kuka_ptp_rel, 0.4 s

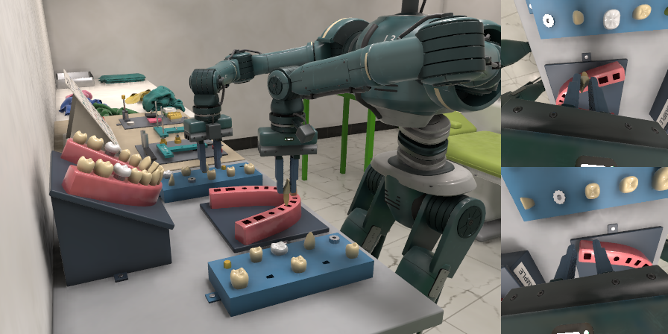R joints 80 33 -83 91 -98 91 -38, 494 -142 104, -1 0 -100, -100 -8 1, 28. L joints 104 37 -109 111 -84 76 -36, 417 132 132, 0 0 -100, 96 -29 0, 15. Torso joints 431. Base. Camera 799 886 469, -35 -88 -33, -92 38 -2

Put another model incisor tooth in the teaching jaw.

R: PTP_REL {A1 1.04, A2 -1.88, A3 0.54, A4 -19.86, A5 0.15, A6 -1.39, A7 -14.86}
L: PTP_REL {A1 -1.00, A2 -12.30, A3 3.23, A4 4.87, A5 -0.59, A6 -0.56, A7 9.35}
L: GRIP(10.2)
